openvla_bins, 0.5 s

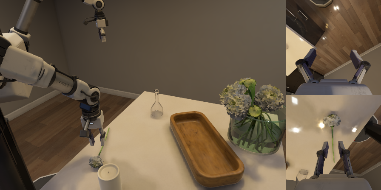R -181 184 808, 4 86 51, -100 2 5, 30. L -262 -355 1320, 4 89 46, -32 -42 85, 96. Camera 603, -4 -89 -46

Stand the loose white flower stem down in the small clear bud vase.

130 154 142 131 128 129 80 128 128 127 128 128 128 255
